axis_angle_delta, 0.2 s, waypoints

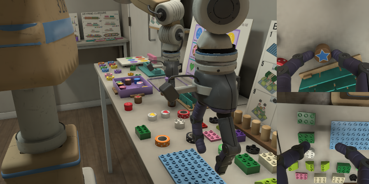R 312 -331 117, 0 0 -100, 0 100 0, 43, tips 0 -30 146, 0 29 146. L 441 152 26, 0 0 -100, 33 94 1, 30, tips 0 24 146, 0 -23 147. Base. Camera 111 -656 363, 23 91 -33, 96 -26 -5

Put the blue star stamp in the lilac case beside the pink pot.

right position: 0.0 0.0 0.0; rotation: -0.35 -0.94 0.04 0.1; gripper: 4.3; thumb: 0.0 0.1 -0.1; index: 0.0 0.0 0.0
left gripper: 1.2; thumb: 0.0 -0.5 0.0; index: 0.0 0.6 0.0
